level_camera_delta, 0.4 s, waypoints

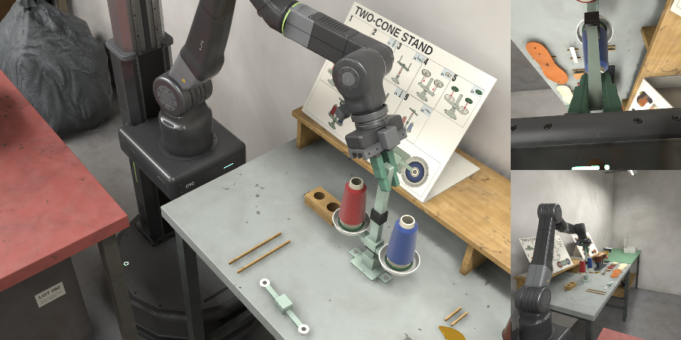R 255 828 896, 31 86 -40, 79 0 61, 14. Base. Camera 1888, 0 66 75, 100 1 0

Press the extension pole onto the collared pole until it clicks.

R498502500501500500533 B501499500
